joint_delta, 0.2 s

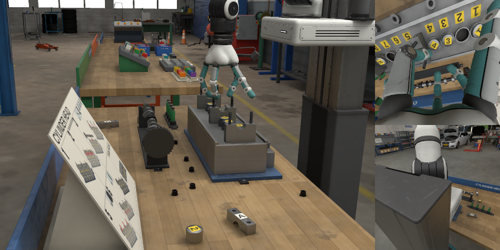R joints -34 30 128 0 21 15, 391 225 204, 1 0 -100, 95 32 1, 46, tips 0 -32 146, 111 -36 131, 18 25 146, -18 25 146, -113 -37 129. Torso joints 862. Base. Camera 710 1524 466, -16 -95 -26, -99 16 1

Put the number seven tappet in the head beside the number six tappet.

R574483507496512430501t500501500i502499498m500500500r500499500l500500501 B500500500
